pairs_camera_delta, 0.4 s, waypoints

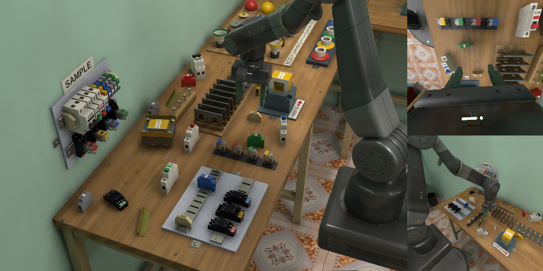R 142 -108 1584, 3 78 62, -95 -18 27, 60. Base. Camera 1058, -3 -78 -63

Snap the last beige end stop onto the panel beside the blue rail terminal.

position x=+17 y=-5 z=+93 rotation rx=+0.3 ry=+0.0 rz=-0.2 | base forward=+0 left=+0 turn_left=+0.0
